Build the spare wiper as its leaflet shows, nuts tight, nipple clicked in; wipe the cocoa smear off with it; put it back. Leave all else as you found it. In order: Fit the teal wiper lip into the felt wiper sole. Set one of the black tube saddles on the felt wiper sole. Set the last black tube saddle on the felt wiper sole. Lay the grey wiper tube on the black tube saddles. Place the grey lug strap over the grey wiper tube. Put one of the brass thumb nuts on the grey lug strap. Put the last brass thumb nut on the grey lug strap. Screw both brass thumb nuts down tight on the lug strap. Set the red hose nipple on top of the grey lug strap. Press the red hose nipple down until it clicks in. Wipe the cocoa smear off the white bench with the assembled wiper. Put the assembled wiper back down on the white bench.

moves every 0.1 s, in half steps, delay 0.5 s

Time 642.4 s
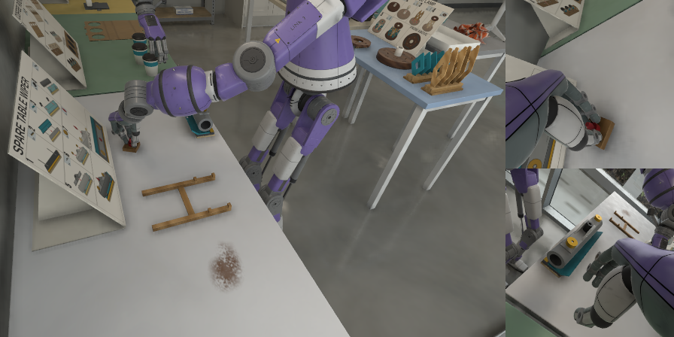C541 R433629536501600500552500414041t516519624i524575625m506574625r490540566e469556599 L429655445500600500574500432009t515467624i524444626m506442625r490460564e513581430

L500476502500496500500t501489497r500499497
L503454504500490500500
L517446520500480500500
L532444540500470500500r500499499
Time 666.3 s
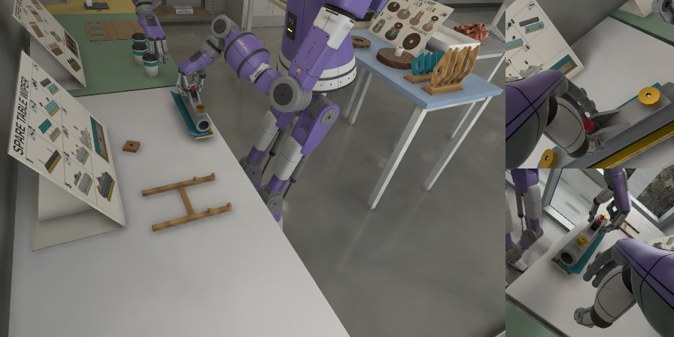C541 R433629536501600500552500414041t516519624i524575625m506574625r490540566e469556599 L467635492501600501592499540026t516477624i525436626m505436626r490457556e541606449

hold
L500502500
L500508500498500502500
L502510500
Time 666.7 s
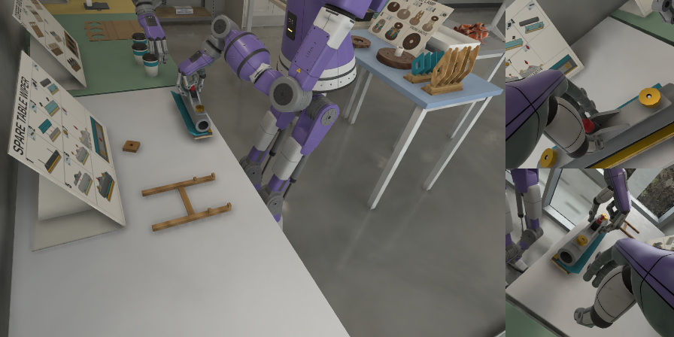C541 R433629536501600500552500414041t516519624i524575625m506574625r490540566e469556599 L468635492501600501592499540026t515477624i525436626m505436626r490457556e541606449

L502508500498498502500
L500504500
hold
hold
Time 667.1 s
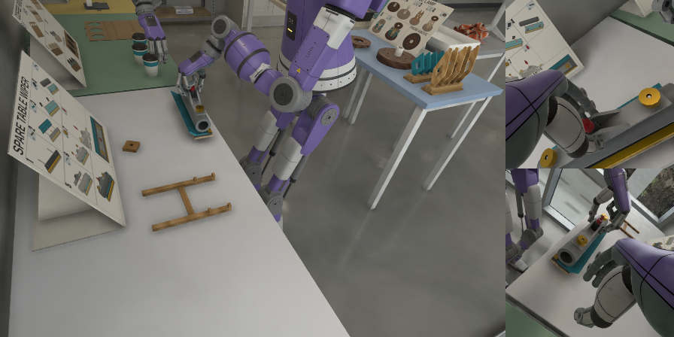C541 R433629536501600500552500414041t516519624i524575625m506574625r490540566e469556599 L467636492500600501592499540026t515477624i525436626m505436626r490457556e542606449

hold
L500500500
L500504500
L500506500
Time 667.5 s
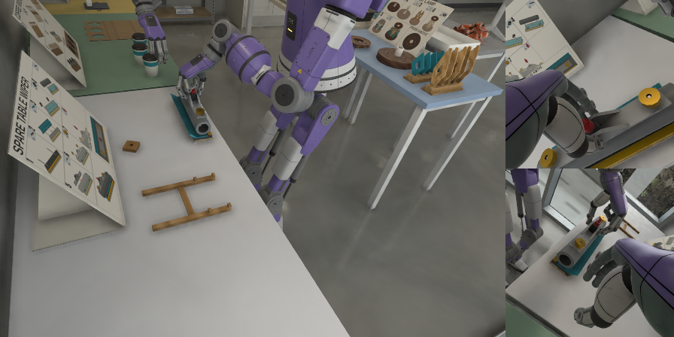C541 R433629536501600500552500414041t516519624i524575625m506574625r490540566e469556599 L468638492499600500591501540026t515477624i525436626m505436626r490457556e542607449

L500496500
hold
hold
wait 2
Lt502469489i497518493m501514494
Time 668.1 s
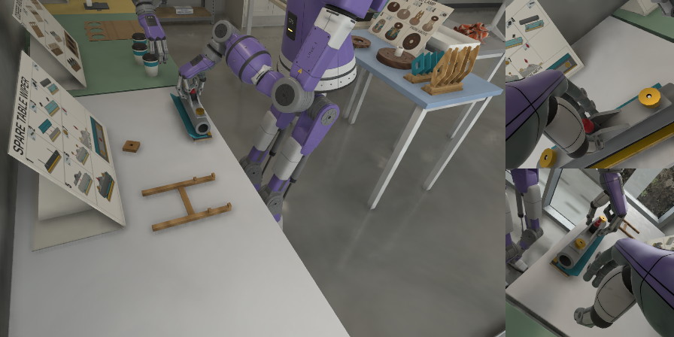C541 R433629536501600501552500414041t516519624i524575625m506574625r490540566e469556599 L468638492499600500591501540026t515477624i525437626m505436626r490457556e543607449

L500500500t501479494i498512496m501509496
Lt500495499i499503499m500502499
Lt500501500i500499500m499499500
Lt500501500i500498500m499499500
Lt500501500i500498500m499498500
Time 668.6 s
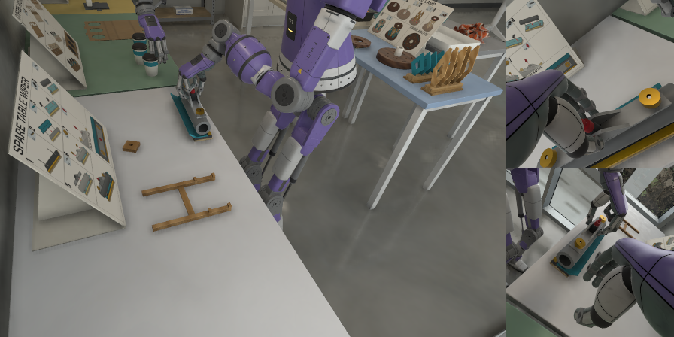C541 R433629536501600500552500414041t516519624i524575625m506574625r490540566e469556599 L468638492499600500591501540026t515477624i525437626m506436626r490457556e542607449

Lt500502500i500498500m499498500
L500494500t500505500i500492500m500493500r500501502
L500472500t500509500i499487500m501488500r500501505
L502448498t500506500i499489499r500501505
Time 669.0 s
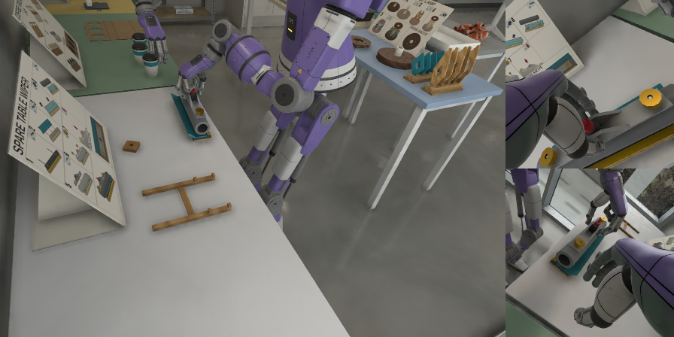C541 R433629536501600500552500414041t516519624i524575625m506574625r490540566e469556599 L468638492499600500591501540031t515480624i525434626m505434626r490457556e543607449

L503426493t500501500r500501506
L509422480r500501505
L525442448r500501504e502492459
L538470416
L546494400
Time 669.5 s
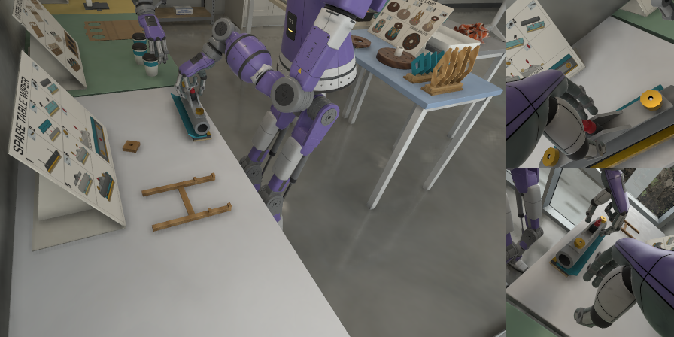C541 R433629536501600500552500414041t516519624i524575625m506574625r490540566e469556599 L468633492499600500591501540048t515487624i524424626m505424626r490458560e541606449

L549506394
L551510394e584480409
L550510396
L549510394
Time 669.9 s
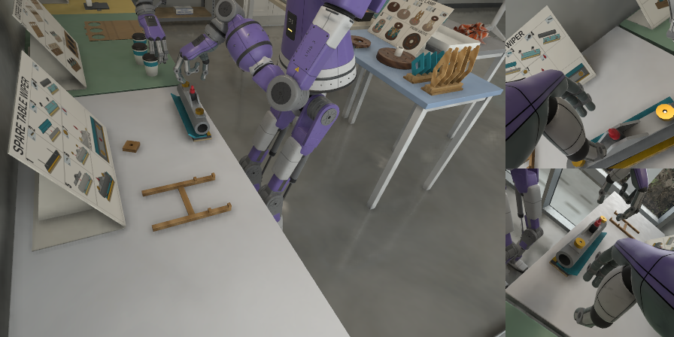C541 R433629536501600500552500414041t516519624i524575625m506574625r490540566e469556599 L473619482499600500591501540051t515486624i524420625m506421626r490460566e542605442

L549510394
L551512394
L551512394e594410424
L551510394500500498500
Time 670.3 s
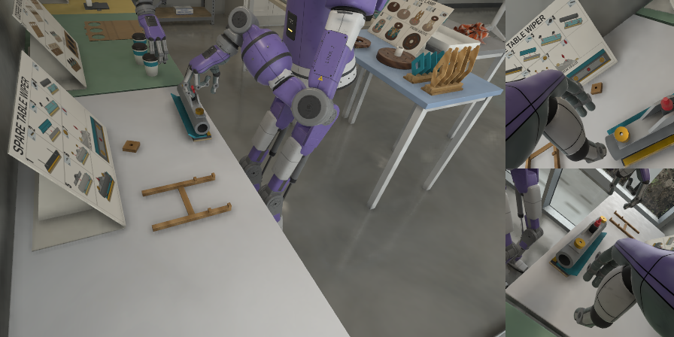C541 R433629536501600500552500414041t516519624i524575625m506574625r490540566e469556599 L482621461499600500592501540051t515486624i524420625m506421626r490460566e560601423

L548510396
L546516400
L540524415
L525534448
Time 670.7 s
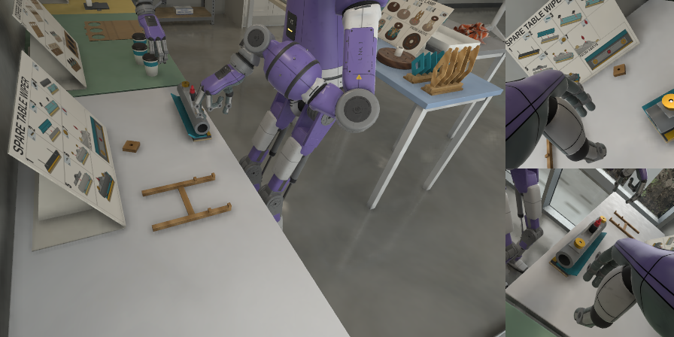C541 R433629536501600500552500414041t516519624i524575625m506574625r490540566e469556599 L493623438499600500592501540051t515486624i524420625m506421626r490460566e582586406

L511536476
L503522493
hold
hold
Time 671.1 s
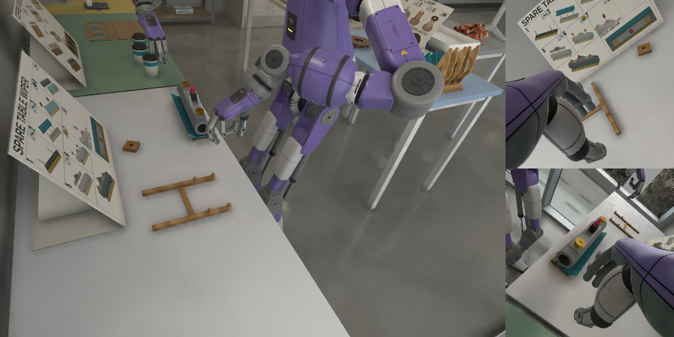C541 R433629536501600500552500414041t516519624i524575625m506574625r490540566e469556599 L503626416500600500592500540051t515486624i524420625m506421626r490460566e595563395

hold
hold
hold
hold
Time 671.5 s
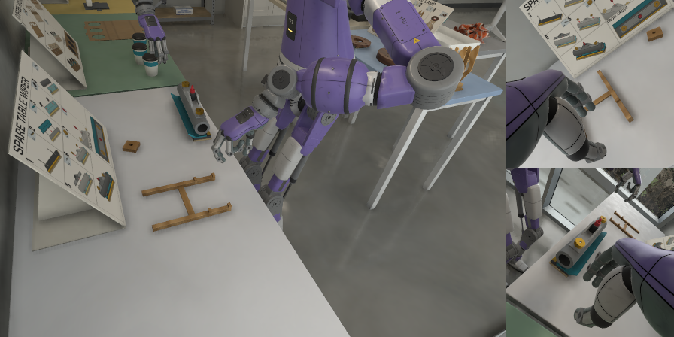C541 R433629536501600500552500414041t516519624i524575625m506574625r490540566e469556599 L506632411500600500592500540051t515486624i524420625m506421626r490460566e597562395

hold
hold
hold
hold
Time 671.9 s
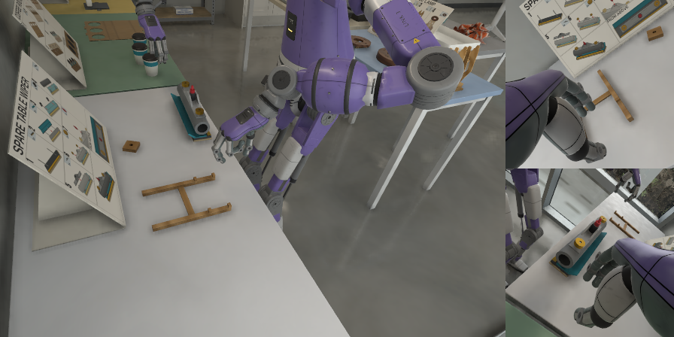C541 R433629536500600500552500414041t516519624i524575625m506574625r490540566e469556599 L506632411500600500592500540051t515486624i524420625m506421626r490460566e596562395

hold
hold
hold
hold
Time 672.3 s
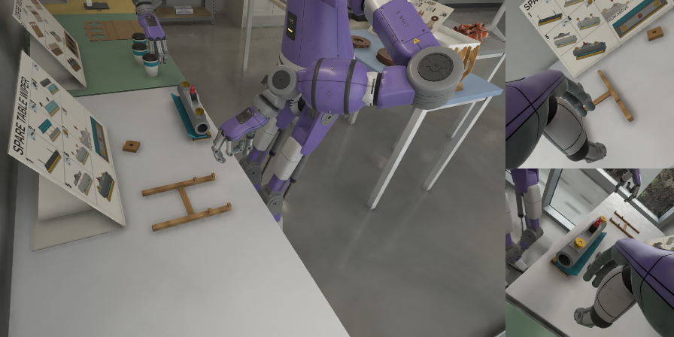C541 R433629536500600500552500414041t516519624i524575625m506574625r490540566e469556599 L506632411500600500592500540051t515486624i524420625m506421626r490460566e596562395

done
